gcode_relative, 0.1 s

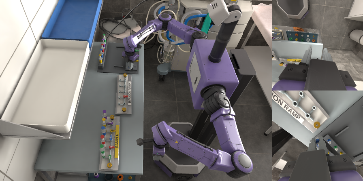R 500 -220 85, 0 0 -100, 83 -56 0, 14. L 360 440 162, 0 0 -100, 12 99 0, 38. Camera 496 864 1159, -3 -63 -78, -100 0 4

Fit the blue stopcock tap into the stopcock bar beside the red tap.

T1 G91 G1 X3.1 Y20.7 Z-0.2 A0.1 B-0.1 C4.2 S11.3
